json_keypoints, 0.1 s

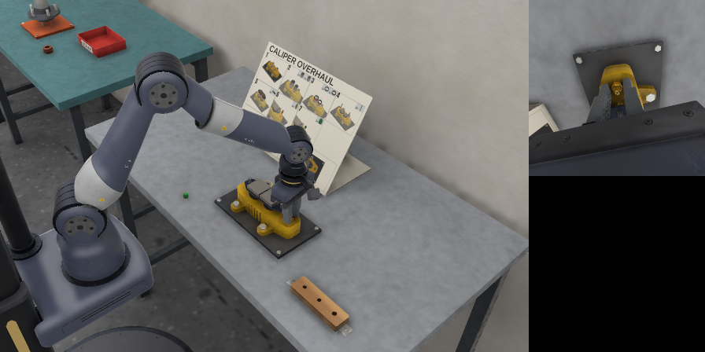R 495 -222 69, 0 1 -100, -99 -16 0, 21. Base. Camera -194 -954 1043, 49 59 -64, 77 -63 0
{"arm": {"points": [495.7, -222.6, 188.7, 515.6, -218.6, 68.6, 475.4, -225.0, 68.7]}, "base": [0.0, 0.0, 0.000]}

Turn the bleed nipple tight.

{"arm": {"points": [494.0, -223.3, 187.8, 514.8, -217.1, 68.1, 475.3, -227.4, 67.6]}, "base": [-0.1, 0.0, 0.000]}
